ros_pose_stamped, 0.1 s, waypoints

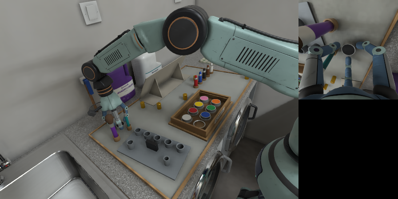R 581 212 37, -14 -1 -99, 88 -45 -13, 47, tips 0 -32 147, 27 16 147, -27 16 147. Base. Camera 96 469 475, 61 -58 -55, -75 -65 -15
pose: {position: {x: 0.5807, y: 0.2119, z: 0.0365}, orientation: {x: -0.849, y: -0.523, z: 0.063, w: 0.035}}
gripper: {position: 0.0468}
thumb: {thumb_x: 0.0000, thumb_y: -0.0317, thumb_z: 0.1469}
index: {index_x: 0.0272, index_y: 0.0156, index_z: 0.1470}
middle: {middle_x: -0.0268, middle_y: 0.0158, middle_z: 0.1468}
base: {forward: 0.0000, left: 0.0000, turn_left: 0.000}

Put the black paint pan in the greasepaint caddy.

pose: {position: {x: 0.5806, y: 0.2118, z: 0.0312}, orientation: {x: -0.847, y: -0.526, z: 0.063, w: 0.036}}
gripper: {position: 0.0470}
thumb: {thumb_x: 0.0000, thumb_y: -0.0319, thumb_z: 0.1469}
index: {index_x: 0.0278, index_y: 0.0157, index_z: 0.1469}
middle: {middle_x: -0.0270, middle_y: 0.0159, middle_z: 0.1473}
base: {forward: -0.0007, left: 0.0002, turn_left: 0.000}
